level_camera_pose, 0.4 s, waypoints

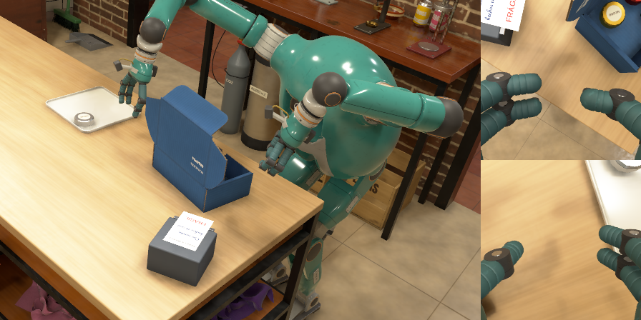R -200 818 1482, -20 97 -13, -49 1 87, 67, tips 0 -43 145, 12 41 146, -12 41 147. L 166 699 1084, -40 91 10, 15 -5 99, 31, tips 0 25 130, 12 -23 131, -12 -23 131. Base. Camera 1716, 8 54 84, 99 -15 0
R450704620480597487451501587067t500500500i500500500m500500500 L542675521460591510515495599031t500500500i500500500m500500500 B500500500

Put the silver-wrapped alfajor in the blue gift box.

R417710629488599496465499594068t500499500
